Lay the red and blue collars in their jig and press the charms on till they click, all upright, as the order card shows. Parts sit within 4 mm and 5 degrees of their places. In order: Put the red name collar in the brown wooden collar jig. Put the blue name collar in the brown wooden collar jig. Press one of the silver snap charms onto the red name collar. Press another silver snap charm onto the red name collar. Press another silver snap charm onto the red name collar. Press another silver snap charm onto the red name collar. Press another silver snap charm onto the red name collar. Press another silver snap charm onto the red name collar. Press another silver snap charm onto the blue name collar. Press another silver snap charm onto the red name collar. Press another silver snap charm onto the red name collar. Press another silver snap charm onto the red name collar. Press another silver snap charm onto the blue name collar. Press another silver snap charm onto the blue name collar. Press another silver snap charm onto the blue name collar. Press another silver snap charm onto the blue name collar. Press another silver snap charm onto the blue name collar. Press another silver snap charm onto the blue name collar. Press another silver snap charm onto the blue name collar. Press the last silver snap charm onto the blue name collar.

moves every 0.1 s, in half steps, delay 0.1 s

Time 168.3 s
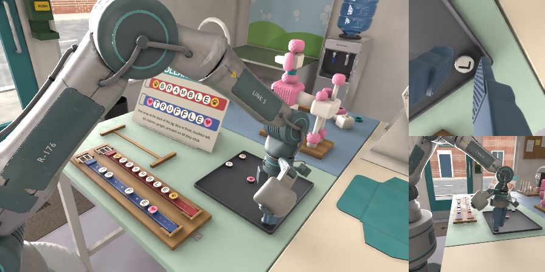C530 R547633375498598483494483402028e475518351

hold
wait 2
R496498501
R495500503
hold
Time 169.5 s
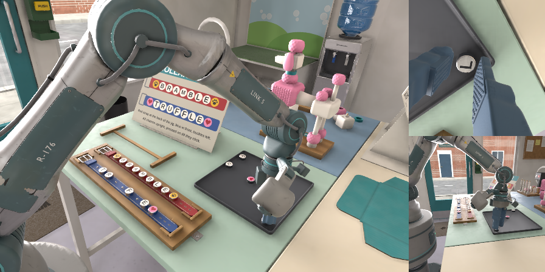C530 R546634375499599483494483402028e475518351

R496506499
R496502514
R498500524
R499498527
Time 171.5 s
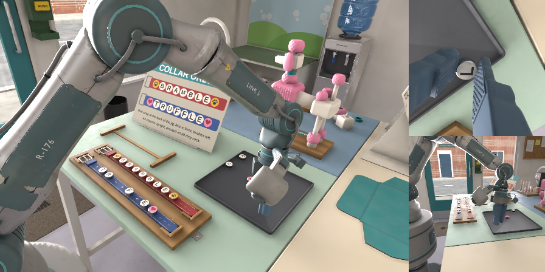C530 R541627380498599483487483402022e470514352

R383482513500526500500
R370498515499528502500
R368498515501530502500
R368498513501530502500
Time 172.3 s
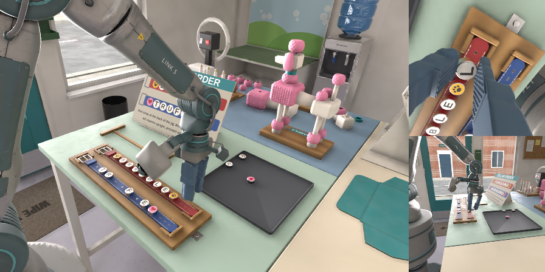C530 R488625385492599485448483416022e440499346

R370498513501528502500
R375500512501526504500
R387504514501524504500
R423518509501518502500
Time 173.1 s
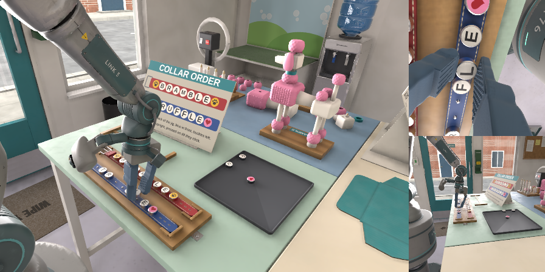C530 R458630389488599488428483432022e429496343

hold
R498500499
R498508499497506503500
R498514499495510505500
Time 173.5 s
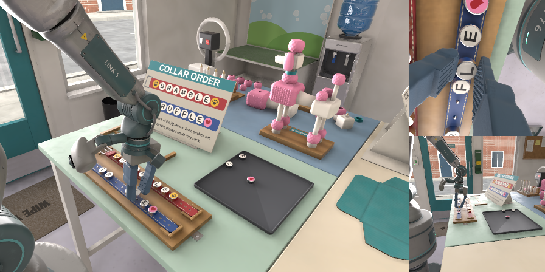C530 R458631389487598488428482433022e430496344

R498516501497508503500
R498514499
R497514497
R499516498
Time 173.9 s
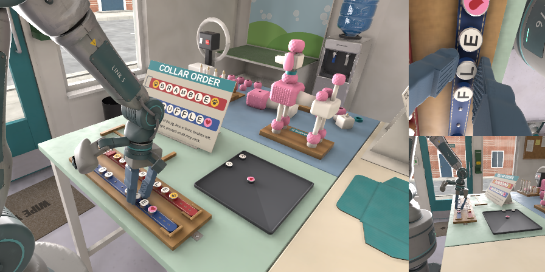C530 R458633389485598487425480436022e432497347

R499516498
hold
R499508498
R499502498
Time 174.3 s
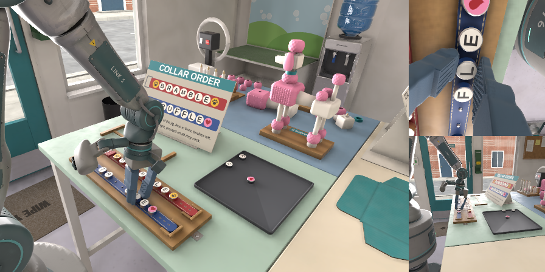C530 R458634389485598487425480436022e432497347

R499498498
R499494498
R499492498
hold
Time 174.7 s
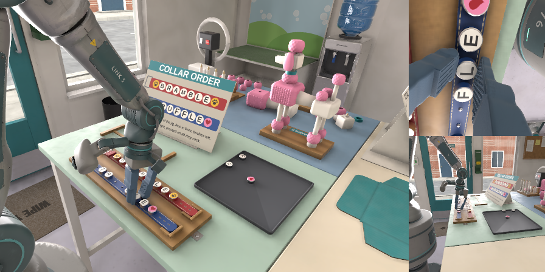C530 R457633389485598487425480436022e432497347

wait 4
R501498498
hold
hold
hold
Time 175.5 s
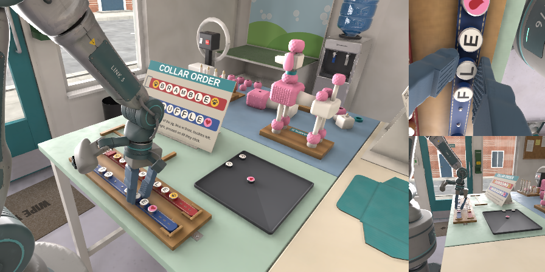C530 R458633389485598487426480436022e432497346

R499498498
R499500498502502501510
R501502498502502501506
R501500498502500499500
hold
R498494499500500500500
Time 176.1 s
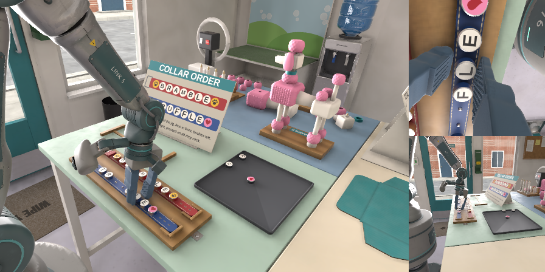C530 R458634389485598488425481437029e432497346

R499476498500502500500
R504458499500508500500
R534456511500522500500
R573468528498536499500
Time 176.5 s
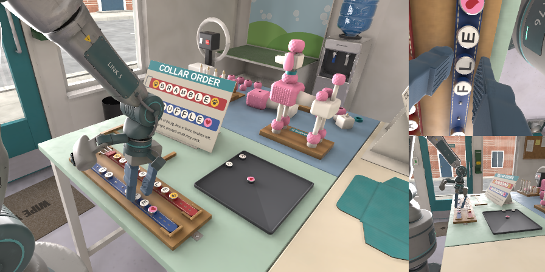C530 R459628389485598489422481440028e430496343

R603484542498546499500
R612494544500550500500
R616498545501556498500
R618498546501560496500
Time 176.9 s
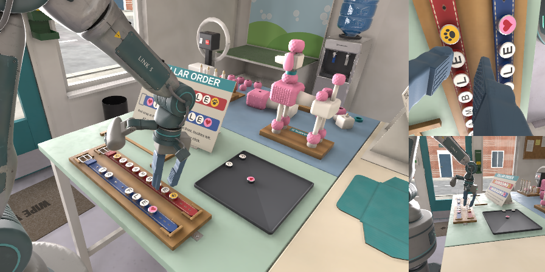C530 R480625398481598494407480469029e443501350

R618498548501562496500
R616498547501562498500
R618498548501562498500
R618498548501562496500
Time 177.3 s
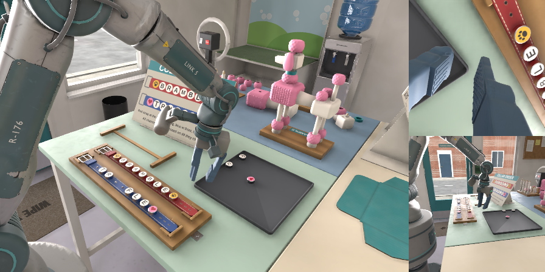C530 R505625408481598501403481514029e458509357

R616498547501560496500
R614500547501558496500
R608510545503554497500
R593520541503550497500
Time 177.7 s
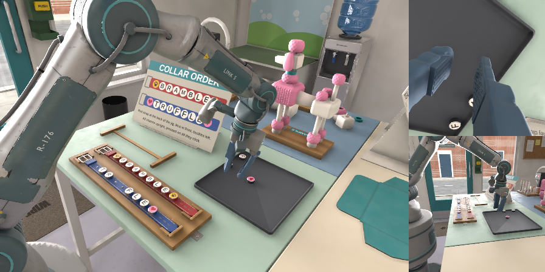C530 R530625417484598509417482553029e472521363

R555532525501540496500
R520540509501528496500
R499528502501514498500
R496510501501506498500
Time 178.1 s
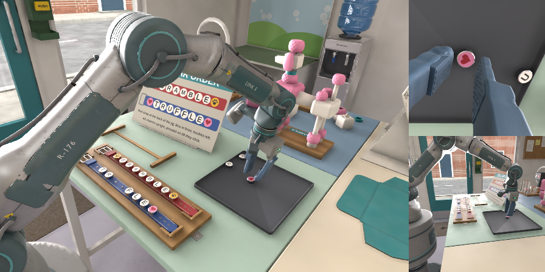C530 R540633422488598512434483573029e478526365

hold
hold
hold
hold
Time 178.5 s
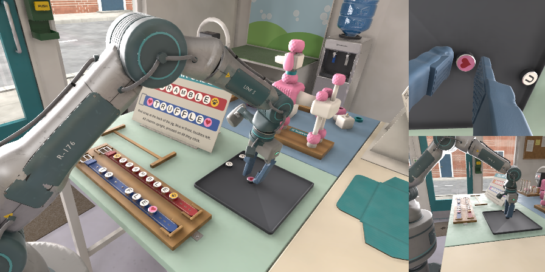C530 R540633422489599513434483574029e477526365

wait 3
R497504503
R497512505
R497520503
R498520501
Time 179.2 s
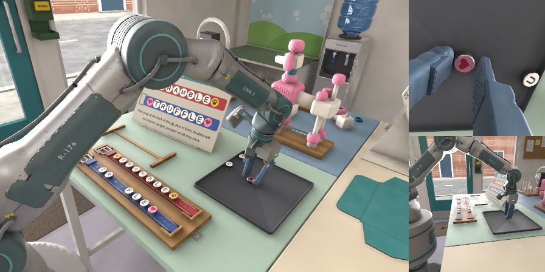C530 R540636423489599512434483574029e478527366

R498512499
R498504499500500500487
hold
hold
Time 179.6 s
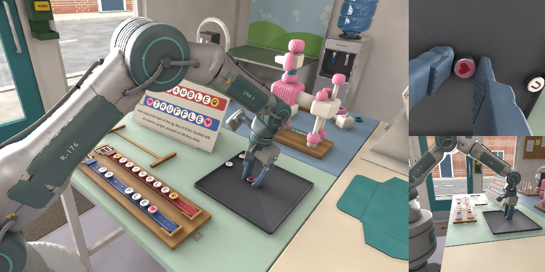C530 R540638423488599512434483574025e479528366

hold
R496494499
R496476499500498500500
R494452500501492498500
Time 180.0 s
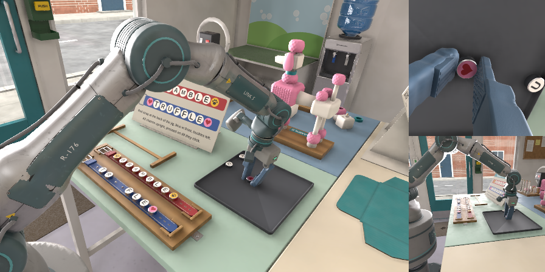C530 R540637423488599512434483573023e478528366

R471434501502482499490
R438434498500470500500
R403456499500462500500
R378482501498458501500
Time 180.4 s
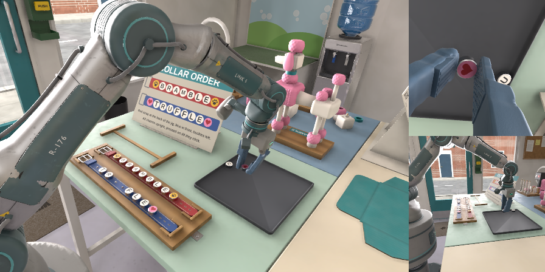C530 R529625423487599511421483559023e469518363

R366496500499454502500
R364498499499450502500
R364498499499448502500
R364498499499446502500
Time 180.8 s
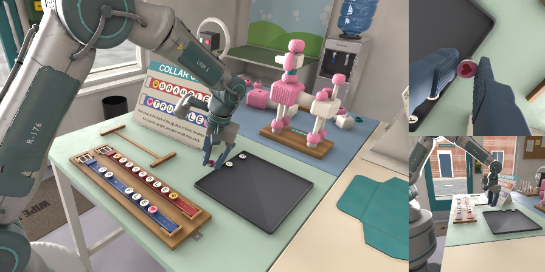C530 R501625423484599505405484528023e454509362

R366500500499444502500
R364500497499444502500
R364498499499444502500
R364498499499444502500
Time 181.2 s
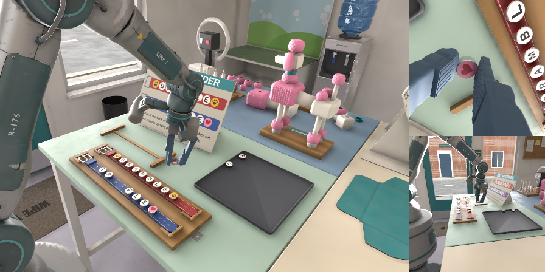C530 R473625422484599498402484488023e440503360

R364498499499446502500
R366498500499448502500
R366498500499450502500
R366498500499452502500
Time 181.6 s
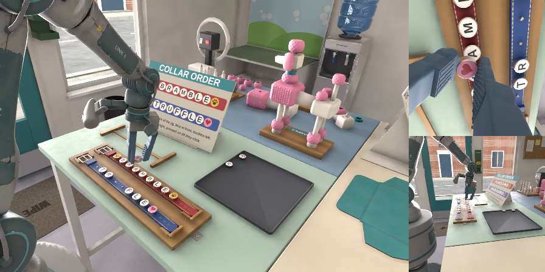C530 R445625423486599492414484452023e428500358

R368500498499456504500
R381504497499460504500
R419518499499470504500
R459530499499480502500
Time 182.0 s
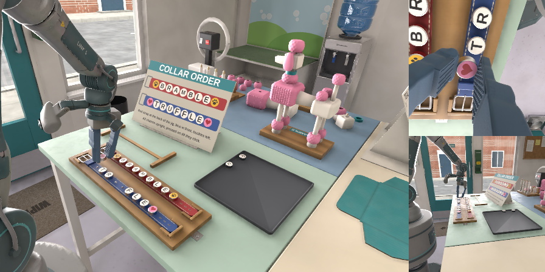C530 R421626422489599487431483429023e420500359

R486524498501490502500
hold
hold
R500498500500500500500
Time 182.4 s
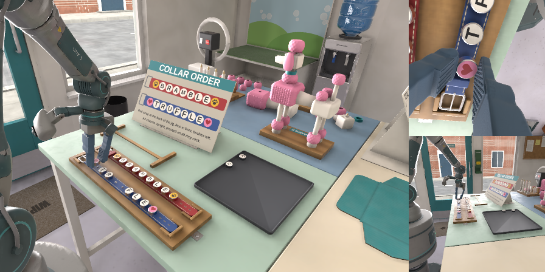C530 R419630422488599487435483426022e419501361

hold
R501500498
R501506496498500501500
R503516497495500503500
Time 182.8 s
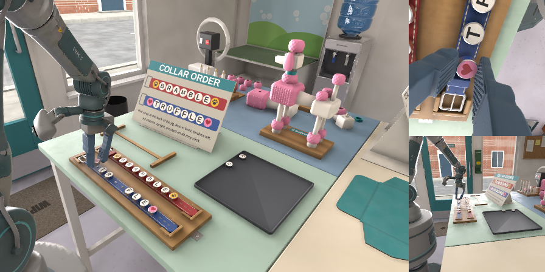C530 R419631422488598487435482426023e420501362

R502518499497500503500
R501514498
R499514496
R499516498
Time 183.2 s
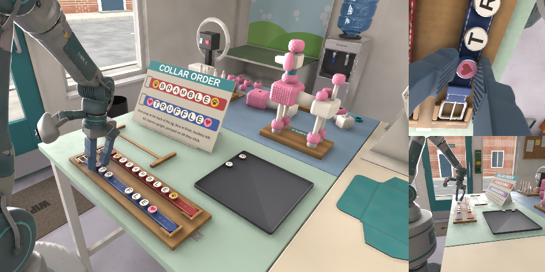C530 R420634423487598486435480427022e420502365

hold
hold
R501508496
R501502496
R501496496
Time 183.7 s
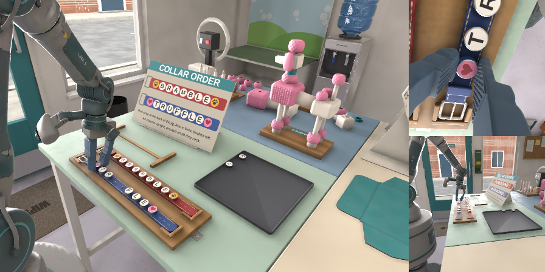C530 R420634423487598486435480427022e420503366

R501492496
hold
R499494498
hold
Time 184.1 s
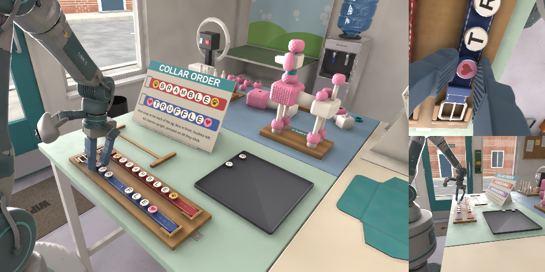C530 R420633422487598485435480427023e420502365

hold
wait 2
R501496496
R503496497
hold
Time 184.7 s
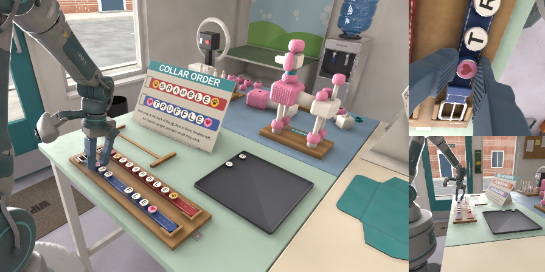C530 R420633422487598485435480427023e420502365

hold
hold
R501500496501500498500
R501502496503500497510
R501500498502500499506
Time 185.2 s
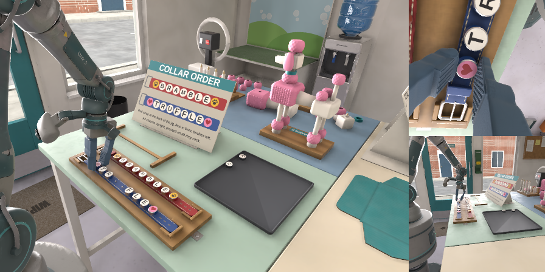C530 R420633422487598485435481427023e420502365

hold
hold
R501494498
R499476496501502498500
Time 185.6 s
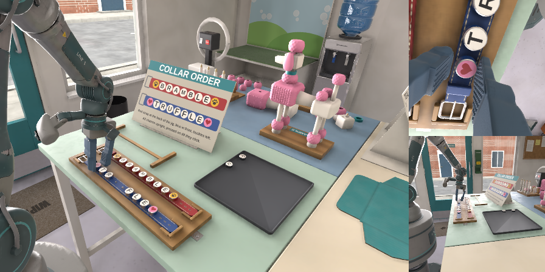C530 R420634422488598486435481426029e420502364

R505458497501506498500
R541456502502516501500
R584468512502528501500
R614484516500534500500
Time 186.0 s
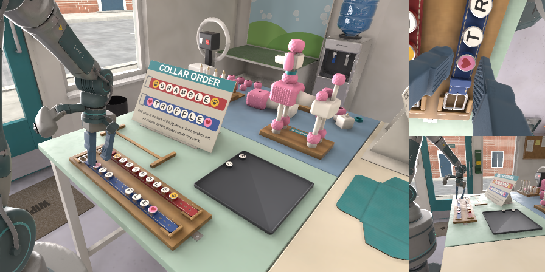C530 R425626423487598488429482432029e423500360

R623494518498538499500
R627498519500542500500
R629498520501544498500
R630498518501546498500
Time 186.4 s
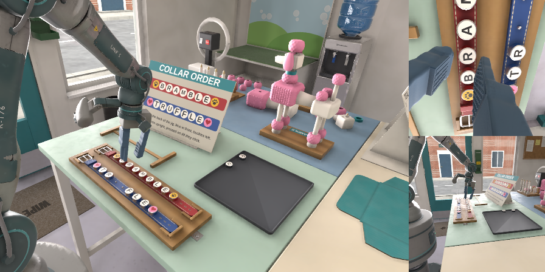C530 R451625427483598492413481455029e434504364

R629498520501548498500
R629498520501548498500
R629498520501548496500
R629500520501548496500
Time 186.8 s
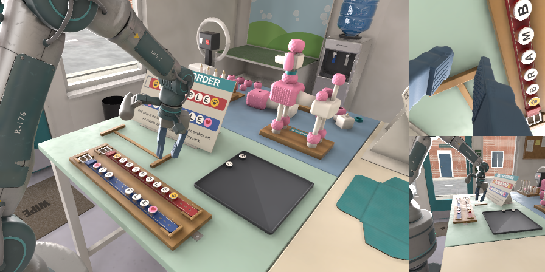C530 R478625432481598498403481488029e447509368

R629498520501548498500
R629498522501546498500
R627500521501544498500
R619510519501540498500
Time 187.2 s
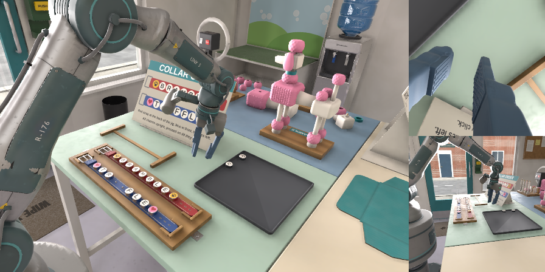C530 R506625436482598504404482521029e462519372

R603520517501536498500
R563534511501530498500
R523542506501522496500
R499528502501512496500
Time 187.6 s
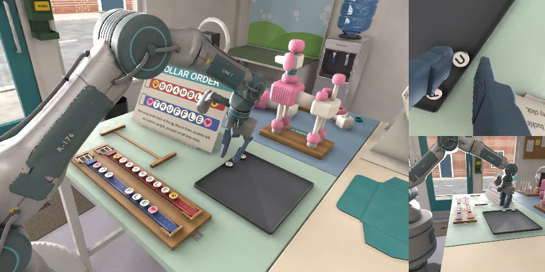C530 R524631439483598508412482544029e471527375

R496508501
hold
hold
hold
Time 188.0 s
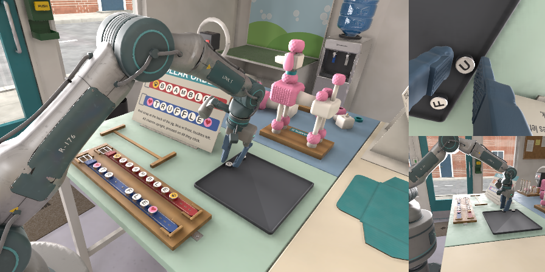C530 R524633439485599508413483547029e471527375

R498498499
R498500501
R496500501
hold
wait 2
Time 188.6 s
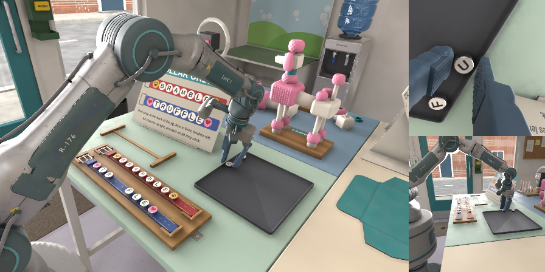C530 R523634440485599508413483547029e471527375

R496504501
R494510500
R496512501
R501508498
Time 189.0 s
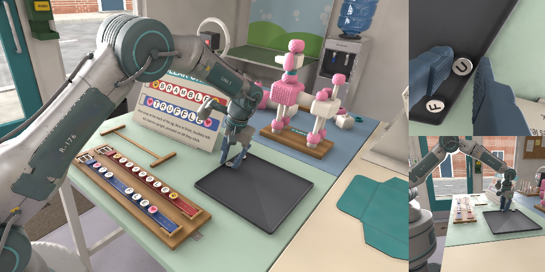C530 R523636440485599508413483547029e471528375

R510502492
R523498485
R525498484
R521500485
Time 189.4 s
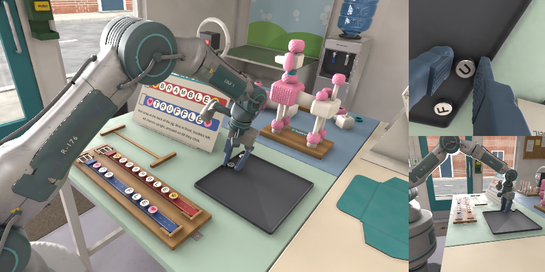C530 R527636438485598508413483547029e473529375

hold
R501500498
R496504501
R498508501
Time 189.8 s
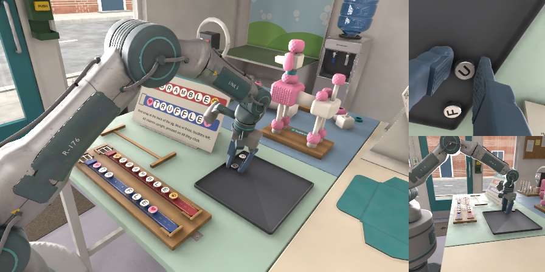C530 R528637437485598508413483547029e474530375

R498506499
R498502499500500500487
hold
hold
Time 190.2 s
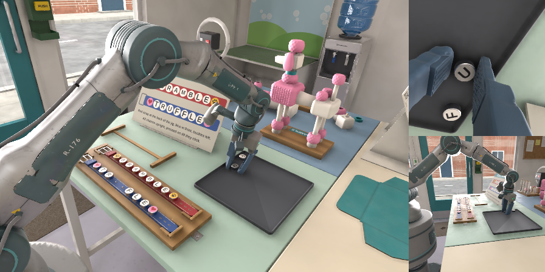C530 R528638437485599508413483547023e474530375

hold
R498494499
R498476499500496500500
R495452497500490500490
R472436488500474500500
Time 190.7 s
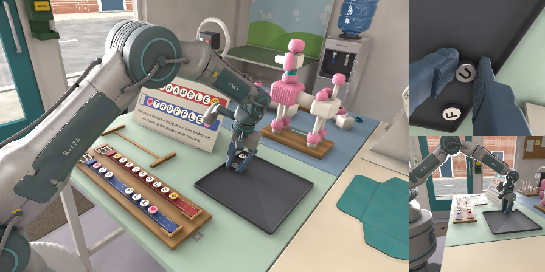C530 R528635437485598508412483545022e473529374

R444434477500454500500
R412456466498440499500
R387482458498434499500
R374498454498428501500
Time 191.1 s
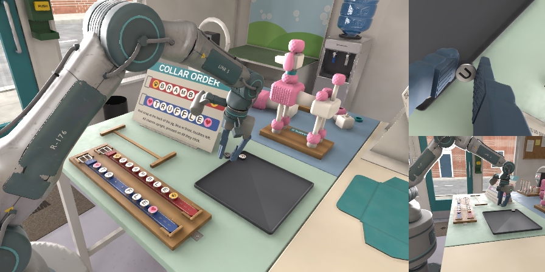C530 R514625432484599503402483512022e462517369

R374498452498424501500
R375500450498420501500
R375500450498418501500
R374498452499418502500
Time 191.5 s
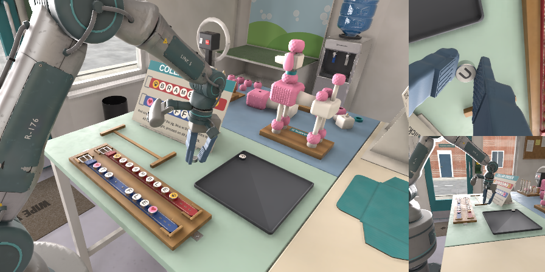C530 R488625422485599493411484458022e446507363

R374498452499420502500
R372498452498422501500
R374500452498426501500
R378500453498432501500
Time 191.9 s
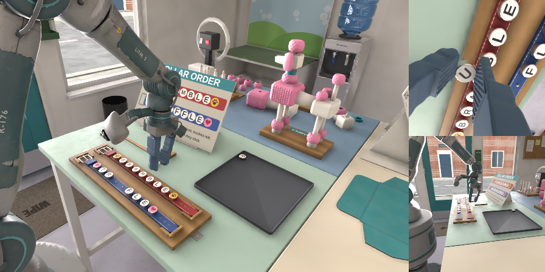C530 R462625412492599486449484416022e431500355

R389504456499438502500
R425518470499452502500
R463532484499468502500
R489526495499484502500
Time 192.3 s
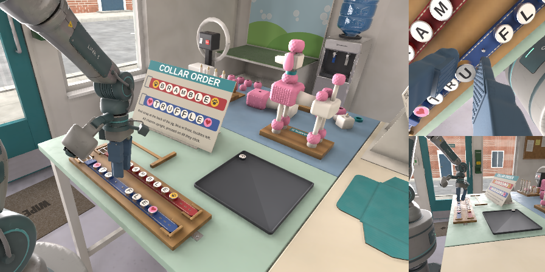C530 R443628405498599483486483402016e424497351

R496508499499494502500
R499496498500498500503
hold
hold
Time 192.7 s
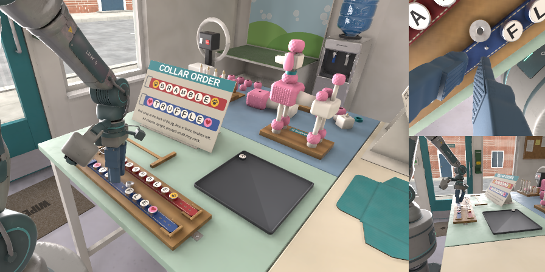C530 R442630405498598483491483402016e424498352

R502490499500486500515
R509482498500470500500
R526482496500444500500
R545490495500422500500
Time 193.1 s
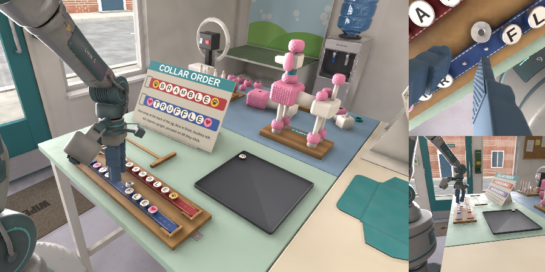C530 R443628405501598483506483402031e424497351

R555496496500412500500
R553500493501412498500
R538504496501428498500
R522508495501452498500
